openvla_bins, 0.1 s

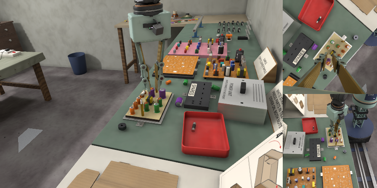R 40 -38 738, 8 87 48, -98 16 -12, 23. Camera 417, -9 -87 -48

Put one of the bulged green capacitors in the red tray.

132 130 124 130 149 139 33
